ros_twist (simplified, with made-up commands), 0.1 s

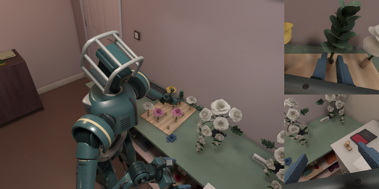R 439 -176 412, 63 59 -51, 68 -73 0, 110. L 249 728 63, 51 75 -42, 82 -57 0, 20. Base. Camera 451 -627 1147, -31 73 -61, 92 40 2

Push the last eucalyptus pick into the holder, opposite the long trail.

right_twist: {linear: {x: 0.000, y: 0.000, z: 0.000}, angular: {x: 0.00, y: 0.00, z: 0.00}}
right_gripper: {position: 0.110}
left_twist: {linear: {x: 0.013, y: 0.015, z: -0.004}, angular: {x: 0.00, y: 0.00, z: 0.00}}
left_gripper: {position: 0.020}
cmd_vel: {linear: {x: 0.000, y: 0.000}, angular: {z: 0.00}}
